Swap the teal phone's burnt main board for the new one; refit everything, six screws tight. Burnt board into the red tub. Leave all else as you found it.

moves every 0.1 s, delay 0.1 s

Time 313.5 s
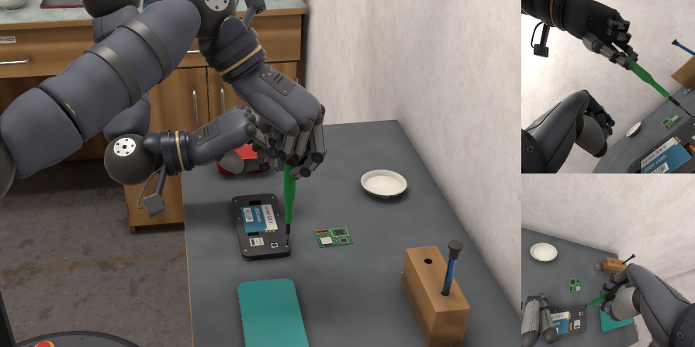C534 R512617430500600500591500459006t515534624i524554626m506557625r490543556l478542551e433587385 L512632458585549518449586507000t521456580i518452625m506457574r490460567l478461560e443593521

hold
hold
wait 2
R499498500
R500497500
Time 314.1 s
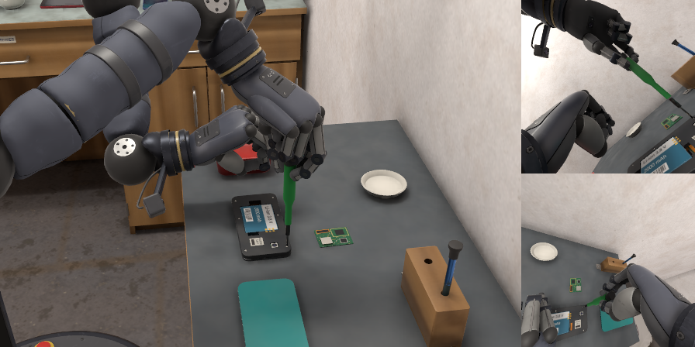C534 R512617430500600500591500459006t515534624i524554626m506557625r490543556l478542551e432587385 L512632458585549518449586507000t521456580i518452625m506457574r490460567l478461560e443593521

R500497500
hold
R500500500
R500501500
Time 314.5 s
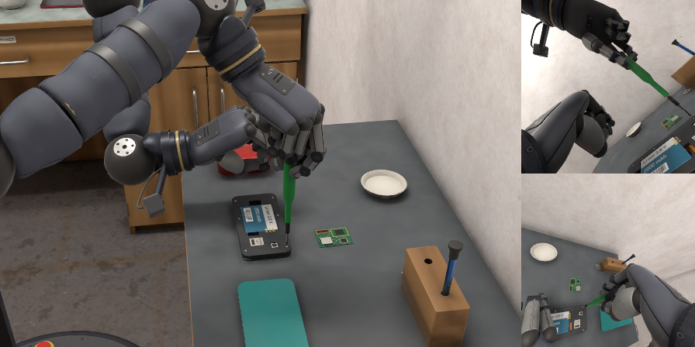C534 R512616430500600500591500459006t515534624i524554626m506557625r490543556l478542551e433587385 L512632458585549518449586507000t521456580i518452625m506457574r490460567l478461560e443593521

hold
hold
hold
R500501501
hold
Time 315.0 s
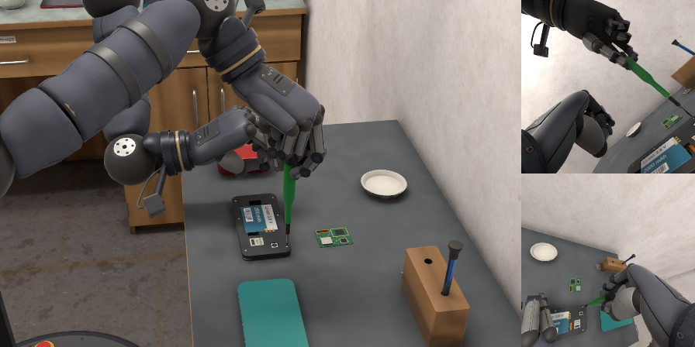C534 R512617430500600500591500459006t515534624i524554626m506557625r490543556l478542551e432587385 L512632458585549518449586507000t521456580i518452625m506457574r490460567l478461560e443593521

R500501500
R500501500
hold
hold
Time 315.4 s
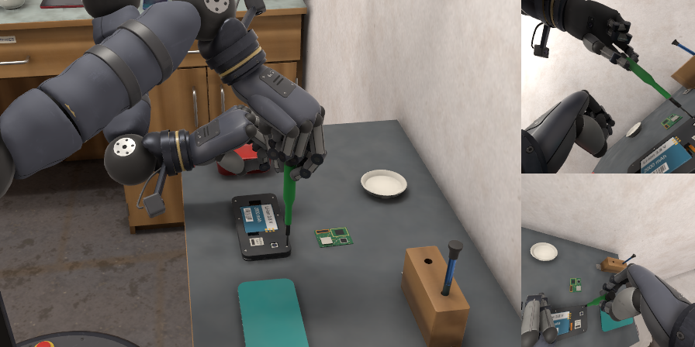C534 R512617430500600500591500459006t515534624i524554626m506557625r490543556l478542551e432587385 L512632458585549518449586507000t521456580i518452625m506457574r490460567l478461560e443593521

hold
R499498500
R500497500
R500497500
hold
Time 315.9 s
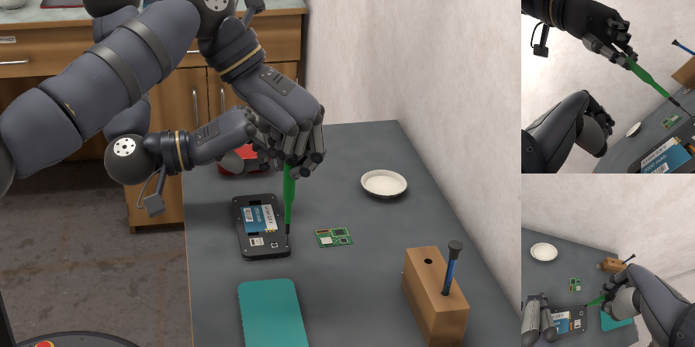C534 R512616430500600500591500459006t515534624i524554626m506557625r490543556l478542551e432587385 L512632458585549518449586507000t521456580i518452625m506457574r490460567l478461560e443593521

R500500500
R500501500
hold
hold
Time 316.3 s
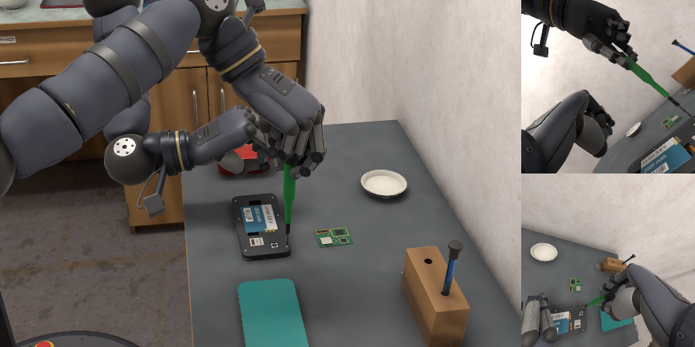C534 R512616430500600500591500459006t515534624i524554626m506557625r490543556l478542551e432587385 L512632458585549518449586507000t521456580i518452625m506457574r490460567l478461560e443593521

hold
R500501500
hold
R500501500
R500501500
hold
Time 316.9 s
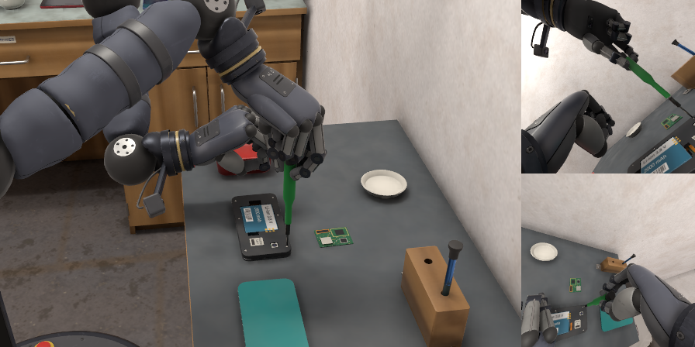C534 R512617430500600500591500459006t515534624i524554626m506557625r490543556l478542551e432587385 L512632458585549518449586507000t521456580i518452625m506457574r490460567l478461560e443593521

hold
R499500500
hold
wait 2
R500498500
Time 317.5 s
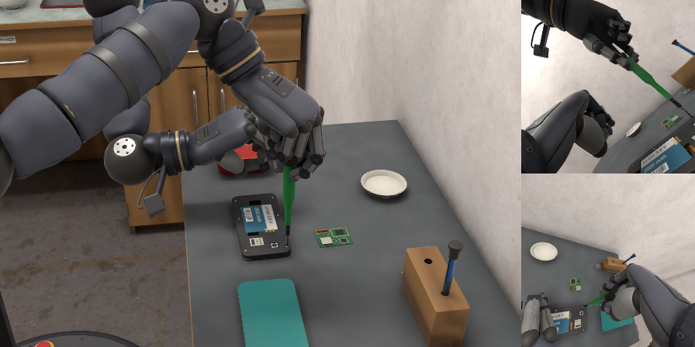C534 R512617430500600500591500459006t515534624i524554626m506557625r490543556l478542551e432587385 L512632458585549518449586507000t521456580i518452625m506457574r490460567l478461560e443593521

R500497500
R500497500
hold
R500500500
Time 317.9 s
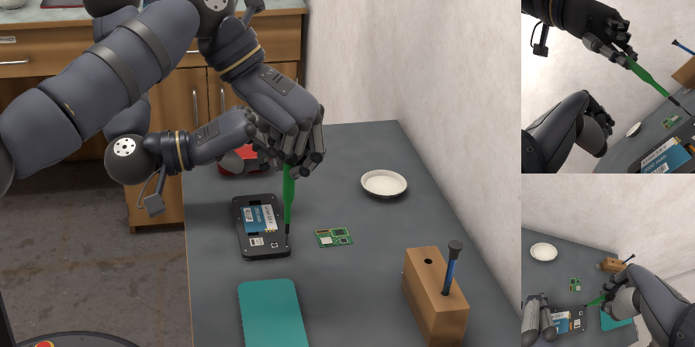C534 R512616430500600500591500459006t515534624i524554626m506557625r490543556l478542551e432587385 L512632458585549518449586507000t521456580i518452625m506457574r490460567l478461560e443593521

R500501500
hold
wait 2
R500501501
hold
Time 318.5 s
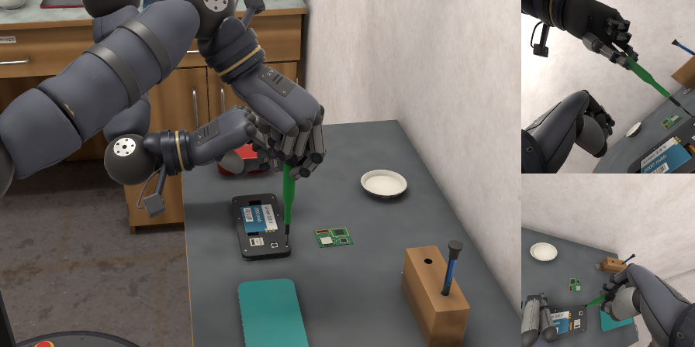C534 R512617429500600500591500459006t515534624i524554626m506557625r490543556l478542551e432587385 L512632458585549518449586507000t521456580i518452625m506457574r490460567l478461560e443593521

R500501500
R500501500
hold
hold
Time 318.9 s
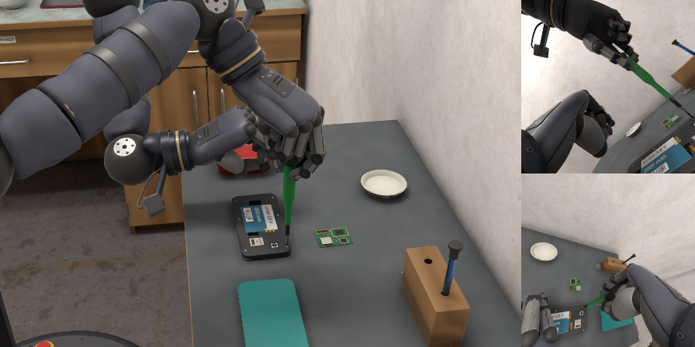C534 R512617430500600500591500459006t515534624i524554626m506557625r490543556l478542551e432587385 L512632458585549518449586507000t521456580i518452625m506457574r490460567l478461560e443593521

hold
R500501500
R500502500
R499503500
hold
R499503500
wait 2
R499504500
hold
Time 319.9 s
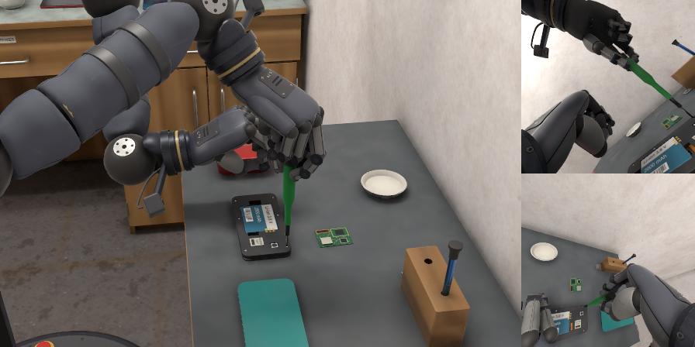C534 R512617430501600500591499459006t515534624i524554626m506557625r490543556l478542551e432587385 L512632458585549518449586507000t521456580i518452625m506457574r490460567l478461560e443593521

hold
R499505500
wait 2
R499504500500496500500
R499504500500492500500
R499504499500486501500
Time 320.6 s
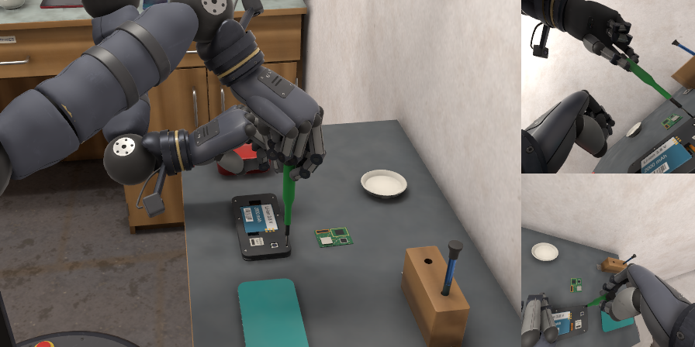C534 R512617430501600500592499461006t515534624i524554626m506557625r490543556l478542551e432587385 L512632458585549518449586507000t521456580i518452625m506457574r490460567l478461560e443593521

R498504499500482501500
R498504499500481500500e497489478
R499504499500481500500
R499504499500484501500
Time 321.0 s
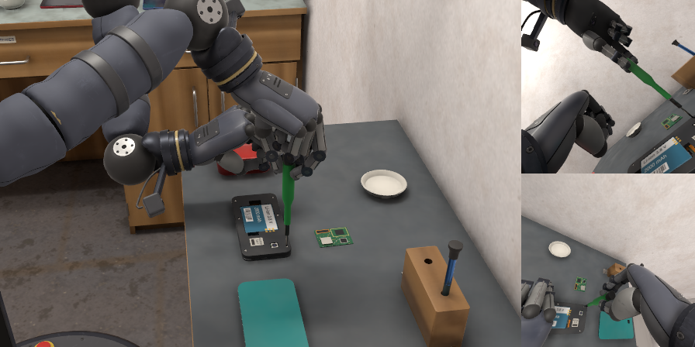C534 R512617430501600500599499483006t516534624i524554626m506556625r490543556l478542551e430583377 L512632458585549518449586507000t521456580i518452625m506457574r490460567l478461560e443593521

R499504500500488501500i497490496m500495498
R499504500500493501500
hold
hold
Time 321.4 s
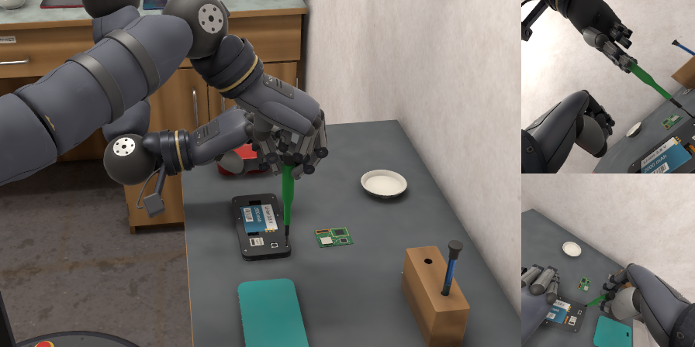C534 R512617430501600500600499501006t517534624i523555626m506556625r490543556l478542551e430580372 L512632458585549518449586507000t521456580i518452625m506457574r490460567l478461560e443593522

R500503499
R500501499
R499499499t500514495i498490496
R499497499
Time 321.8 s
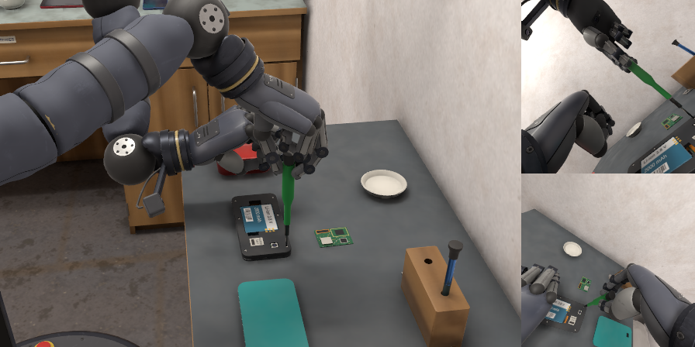C534 R512617430501600500600499501007t517534624i523555626m506556625r490543556l478542551e430580372 L512632458585549518449586507000t521456580i518452625m506457574r490460567l478461560e443593522

R500496500
R500497500
hold
hold
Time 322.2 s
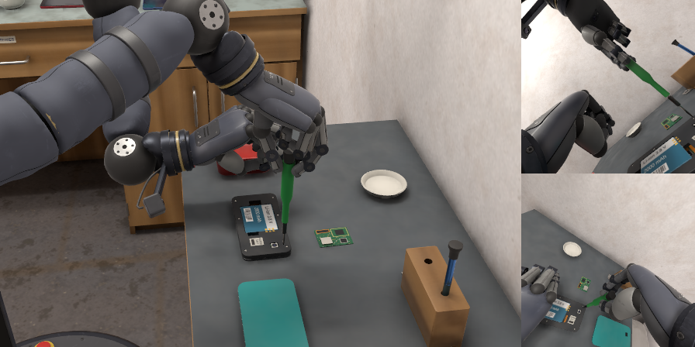C534 R512616430500600500600500501006t515534624i524554626m506557625r490543556l478542551e431580372 L512632458585549518449586507000t521456580i518452625m506457574r490460567l478461560e443593522

R500499500500492498500
R501499501500483497500
R500499500501473497500
R500499500501465499500
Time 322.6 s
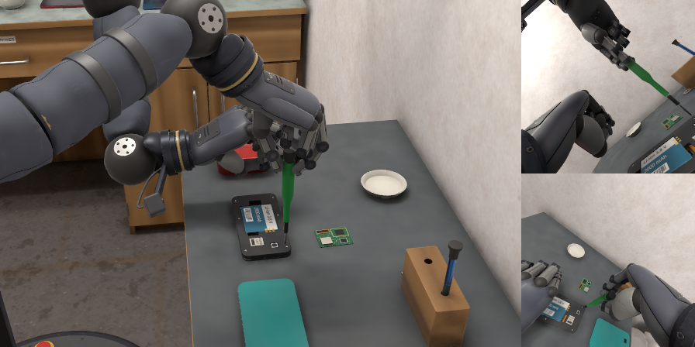C534 R512616430503600500599497513006t515534624i524554626m506557625r490543556l478542551e430578369 L512632458585549518449586507000t521456580i518452625m506457574r490460567l478461560e443593522

R500499499500461500500
R500500499500462500500
R501499500501469500500
R501499500501477500500
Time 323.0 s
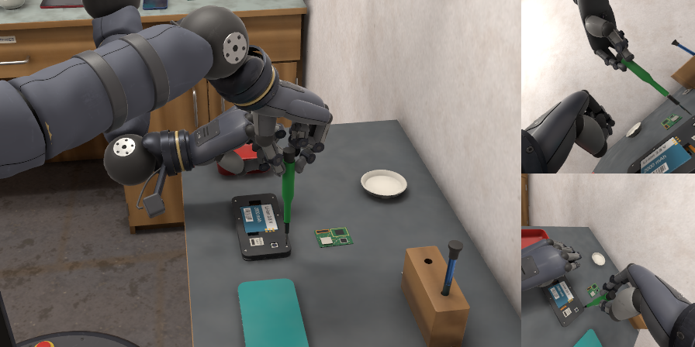C534 R512616430503600501578497562006t515534624i524554626m506557625r490543556l478542551e433567360 L512632458585549518449586507000t521456580i518452625m506457574r490460567l478461560e443593522

R500499500501488500500
R499500500500496500500
hold
hold
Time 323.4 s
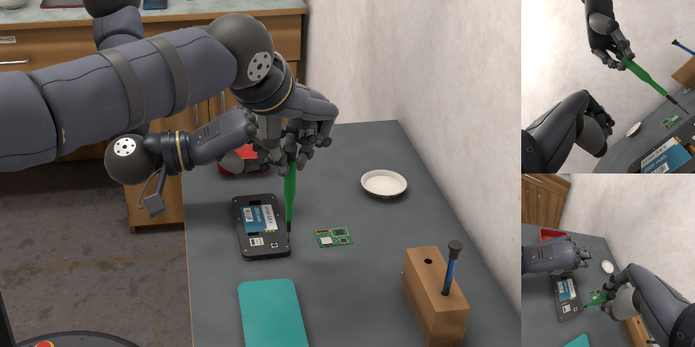C534 R512616430502600503563496577006t515534624i524554626m506557625r490543556l478542551e436563358 L512632458585549518449586507000t521456580i518452625m506457574r490460567l478461560e443593522

hold
R500500500501492500500
R500499500500483500500
R500499499500473500500
